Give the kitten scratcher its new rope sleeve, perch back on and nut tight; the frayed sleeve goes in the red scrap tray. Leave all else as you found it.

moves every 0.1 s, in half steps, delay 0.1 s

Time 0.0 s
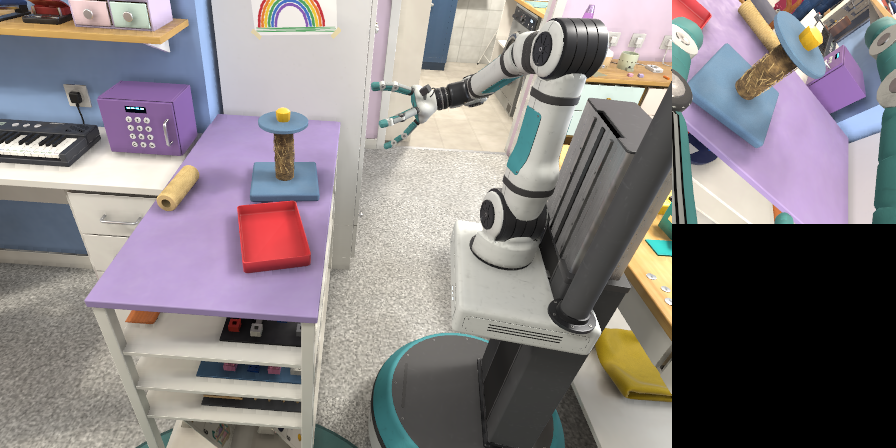C536 R537616542404529500502508600158t500410647i585472647m553573647r447573647l415472647e605548454

hold
R500496500
R500486500e500486500
R500472500e499472502
R500462500e500462500
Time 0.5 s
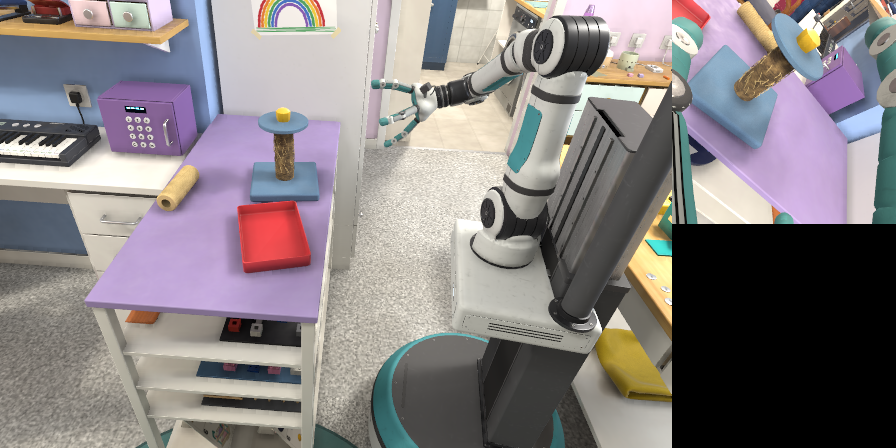C536 R537613542404529500502508600158t500410647i585472647m553573647r447573647l415472647e605547454

R500454500e499460497
R500450500e500458496
R502452501e501458498
R502456501e500458500
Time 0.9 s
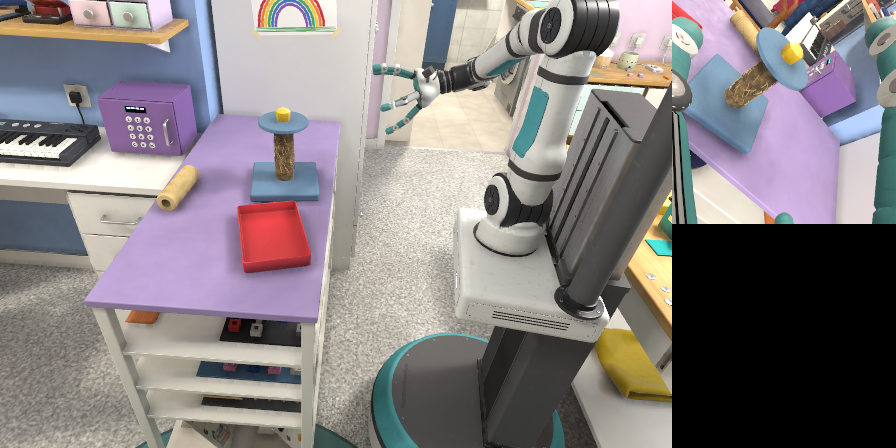C536 R537603542404529500502508600158t500410647i585472647m553573647r447573647l415472647e605538453

R500460500e500458500
R500460500e500460500
R500460500e500460500
R500460500e500460500
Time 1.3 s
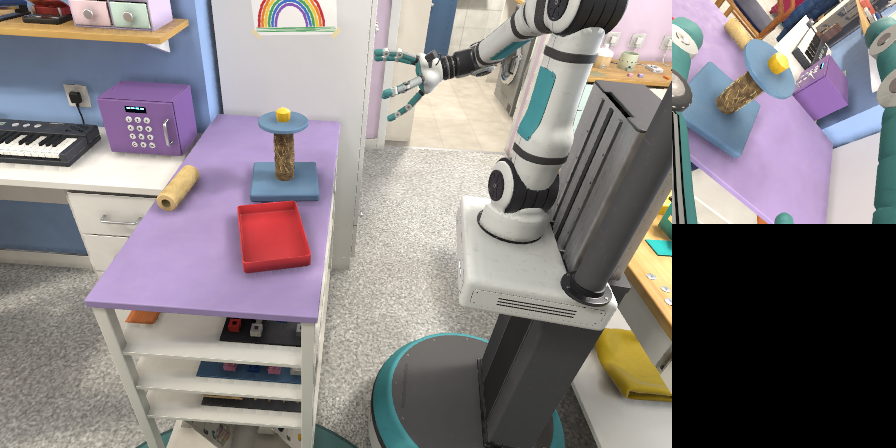C536 R537594542404529500502508600158t500410647i585472647m553573647r447573647l415472647e605529453

R500458500e500460500
R500460500e499460502
R500462500e499460502
R500462500e499460502
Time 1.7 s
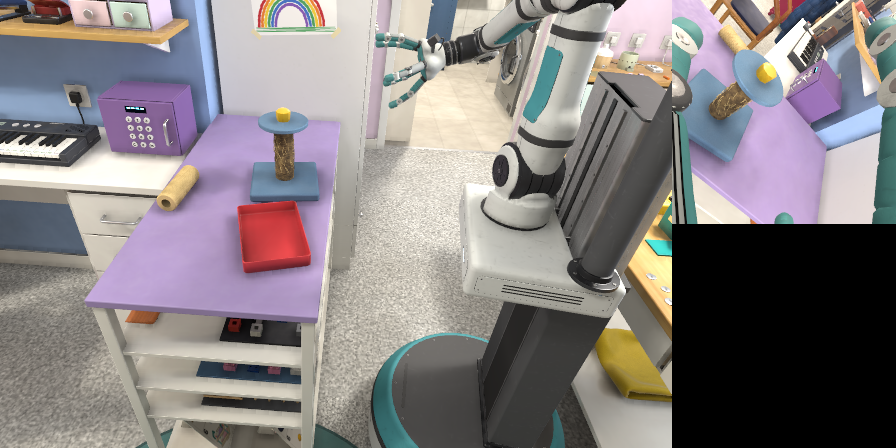C536 R537585542404529500502508600158t500410647i585472647m553573647r447573647l415472647e605520453

R500462500e499460502
R500472500e499460506
R500486500e499474506
hold
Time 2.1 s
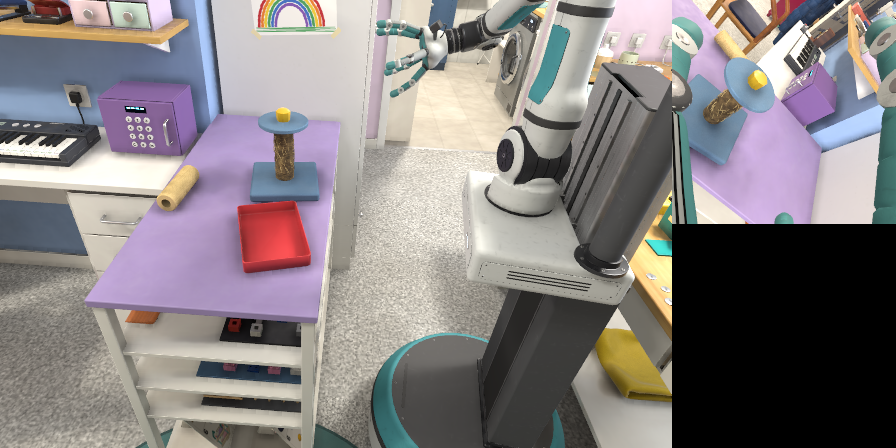C536 R537578542404529500502508600158t500410647i585472647m553573647r447573647l415472647e605511454

hold
R500496500
hold
hold
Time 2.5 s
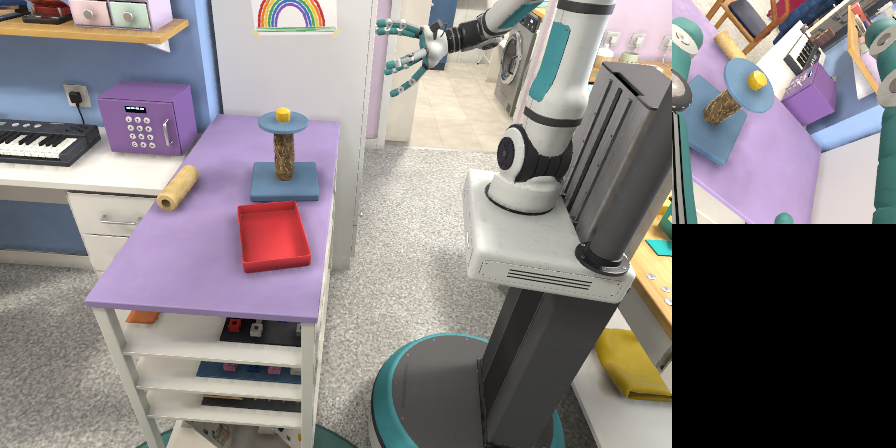C536 R537578542404529500502508600158t500410647i585472647m553573647r447573647l415472647e605510454

B501498500
B505492500
B511483500
B517473500
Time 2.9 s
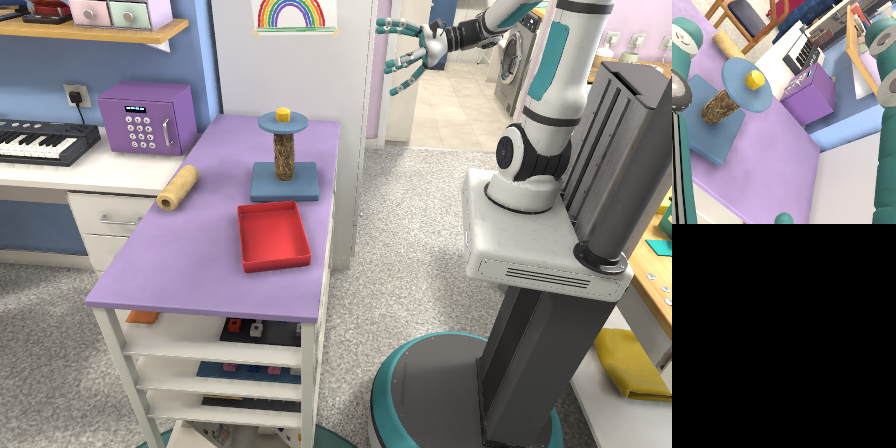C536 R536577544404529500502507600158t500410647i585472647m553573647r447573647l415472647e604510456

B523465500
B527458500
B530453500
B533449500
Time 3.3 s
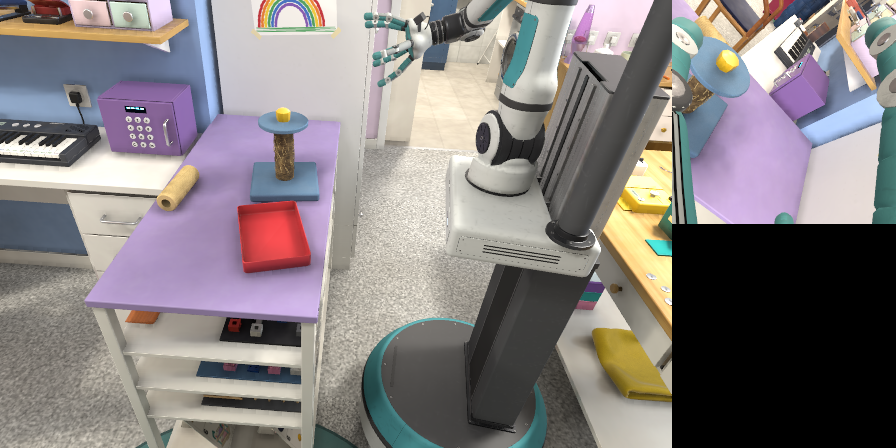C536 R529578563404529500502508600158t500410647i585472647m553573647r447573647l415472647e598510472

B535446500
B535445500
B534445500
B533447500
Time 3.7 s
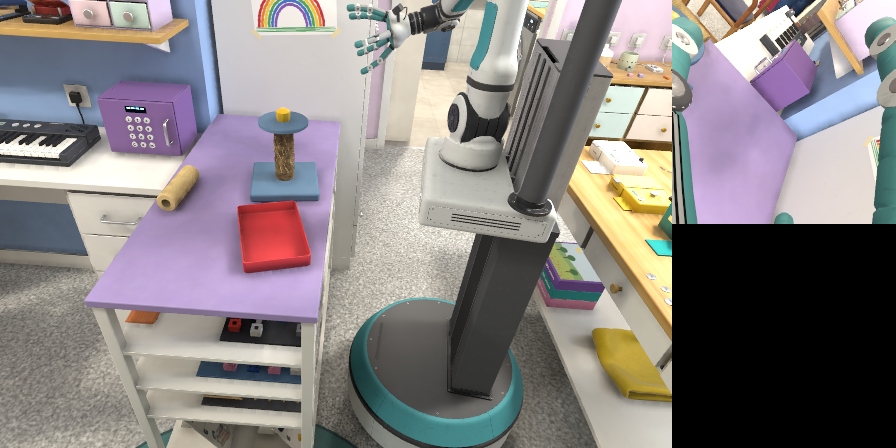C536 R518578589404529500502508600158t500410647i585472647m553573647r447573647l415472647e588510498

B532451500
B529457500
B524463500
B519470500
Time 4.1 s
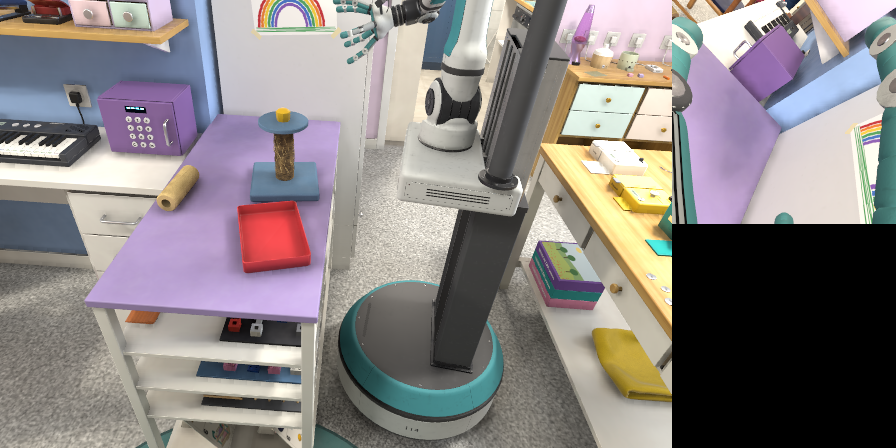C536 R509578613404529499502508600158t500410647i585472647m553573647r447573647l415472647e579510522

B514478500
B508487500
hold
hold
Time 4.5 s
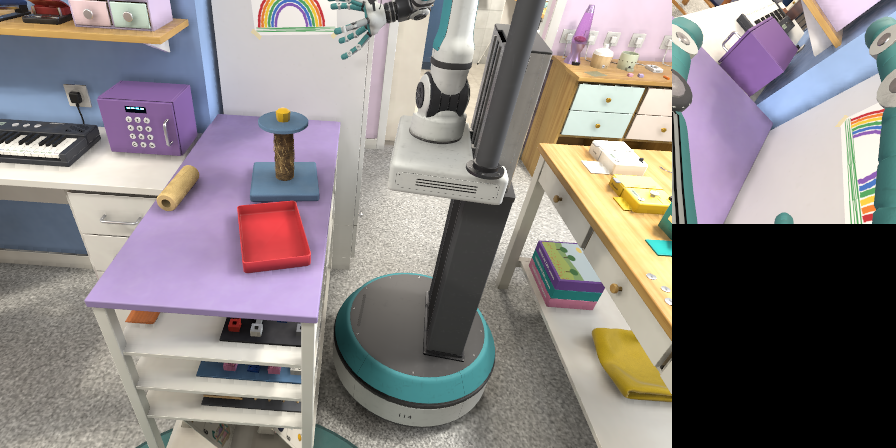C536 R506578622404529499502508600158t500410647i585472647m553573647r447573647l415472647e575510534

hold
hold
hold
R475500493487498494500t500502500i498501500m499498500r501498500l502501500
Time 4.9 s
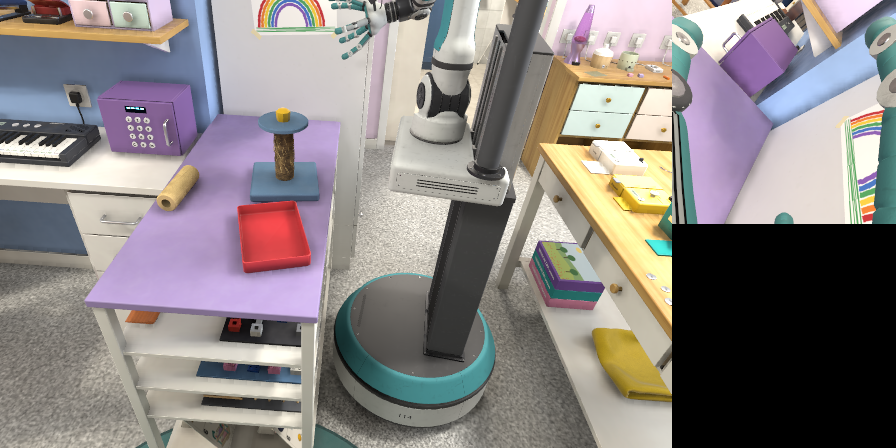C536 R506578621404529500502508600158t500410647i585472647m553573647r447573647l415472647e575510534

R449502482473496487500t500506500i494502500m497495500r503495500l506502500
R431504474458500480500t500509500i492503500m495493500r505493500l508503500
R423504470446506474500t500510500i491503500m494492500r506492500l509503500
R424502464443512471500t500509500i490503500m494492500r506492500l510503500
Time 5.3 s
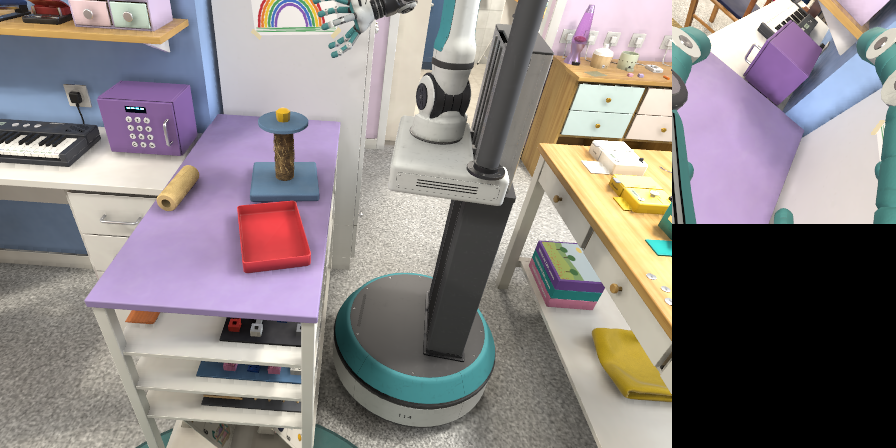C536 R494579617408539491504532595148t500418647i578475647m549566647r451566647l422475647e574510534

R428504460444518469500t500507500i490503500m494491500r506491500l510503500
R430506452446522468500t500506500i490503500m494491500r506491500l510503500
R430510443449524467500t500505500i490503500m493491500r507491500l510503500
R433512431451526468500t500506500i490503500m493491500r507491500l510503500
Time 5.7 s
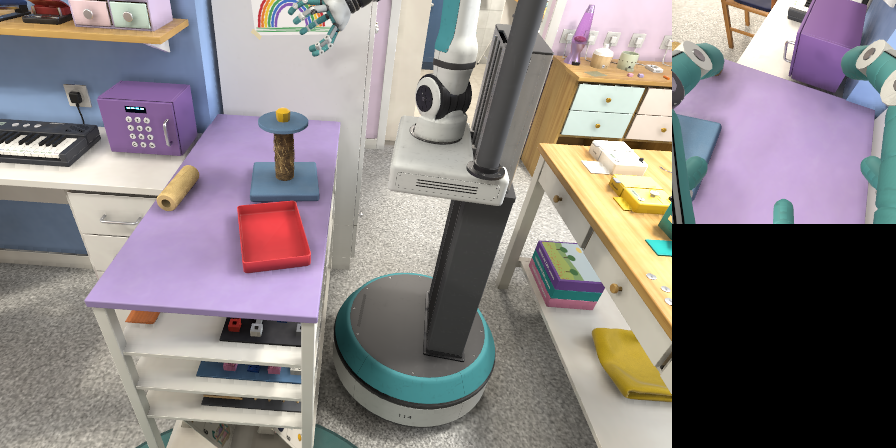C536 R478581607418554483528564571125t500427647i566478647m541556647r459556647l434478647e574510534

R438516420453524469500t500507500i490504500m493491500r507491500l510503500
R446518408461516466500t500508500i489504500m493491500r507491500l511504500
R453522403470506461500t500508500i489504500m493491500r507491500l511504500
R465524402477504454500t500509500i489503500m493491500r507491500l511504500
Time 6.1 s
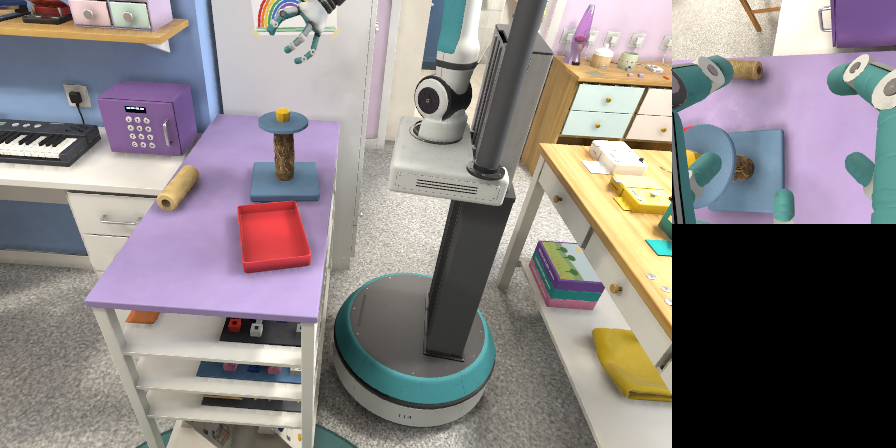C536 R464586585434570473558570541098t500437647i552483647m532544647r468544647l448483647e574510534

R475522404483504448500t500509500i489503500m493491500r507491500l511503500
R488522404491508445500t500509500i489503500m493491500r507491500l511503500
R498526406500514445500t500509500i495502500m497495500r503495500l505502500
R505524414510520447500t500510500i495502500m497496500r503496500l505502500
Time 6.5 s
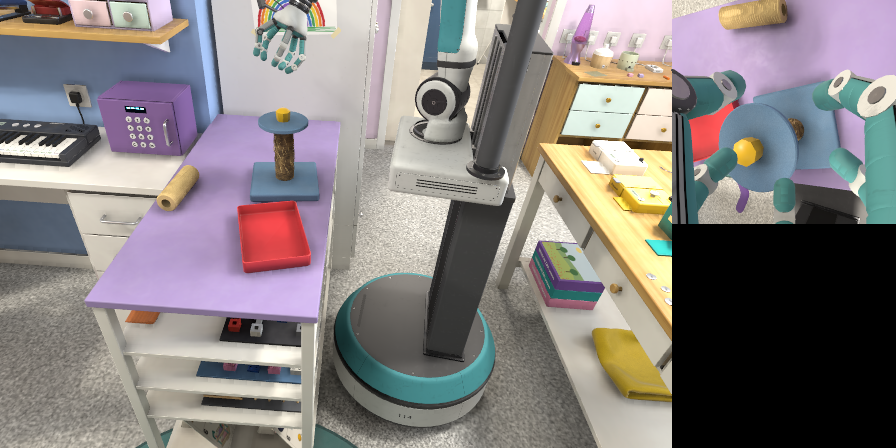C536 R461592564465589471584543532074t500448647i541487647m524534647r476534647l459487647e570510536

R512524424517522450500t500511500
R517524422524524458500t500506500
R521524422528522464500t500505500
R520520434524514476500
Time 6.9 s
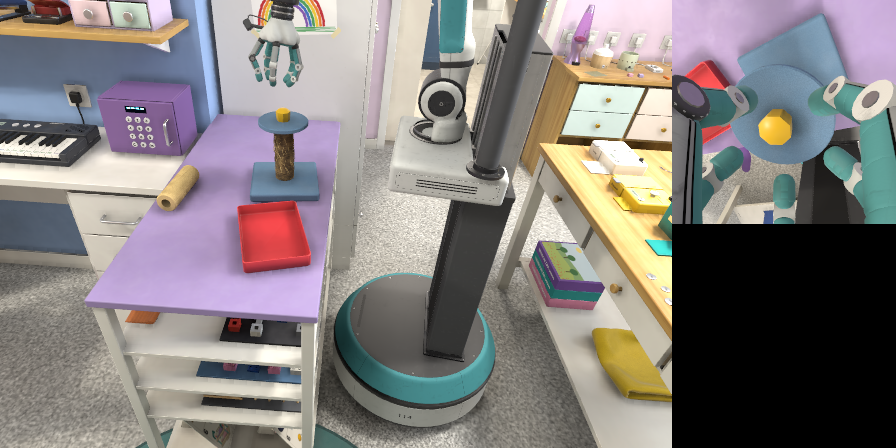C536 R464598548490599489597512522065t500458647i538488647m523532647r477532647l462488647e567510535

R517516455518506486500
R513508477508502493500
hold
hold
